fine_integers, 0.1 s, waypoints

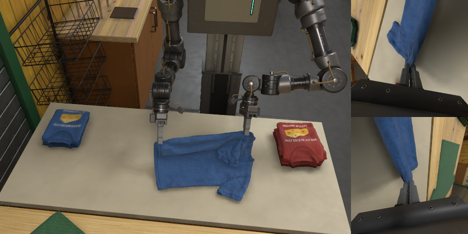R 473 -261 127, 64 2 -77, 75 17 64, 3. L 391 98 127, 57 -3 -82, -81 -18 -56, 4. Base. Camera 1446 -101 1205, -72 -7 -69, -9 100 0
47277,-26066,12659,16316,19621,6183,343,39100,9848,12703,-20641,17307,-6781,448,0,0,0

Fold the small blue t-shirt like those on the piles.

44950,-26681,10594,16259,19537,6244,0,36712,9216,10797,-20864,17412,-6481,650,0,0,0
